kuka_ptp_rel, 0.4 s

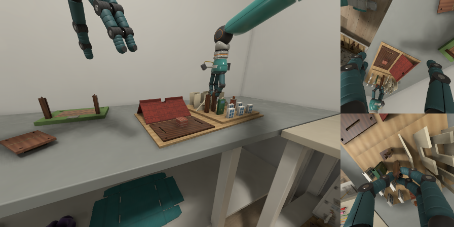R joints 66 120 -63 90 117 -70 32, 382 -611 108, 0 0 -100, 75 -66 0, 5, tips 0 -13 145, 12 13 147, -12 5 145. L joints 142 29 -84 85 -65 73 95, 441 -160 238, 4 -25 -97, 99 17 0, 126, tips 0 75 145, 12 -74 147, -12 -74 147. Torso joints 376. Base. Head -46 18. Camera 159 -67 183, 66 -68 -31, -72 -70 0

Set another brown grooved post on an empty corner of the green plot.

R: PTP_REL {A1 2.42, A2 0.35, A3 4.92, A4 -3.15, A5 -0.66, A6 -8.28, A7 -9.95}
R: GRIP(0.0)
L: PTP_REL {A1 -0.01, A2 -0.06, A3 -0.01, A4 -0.10, A5 0.01, A6 0.02, A7 -0.05}
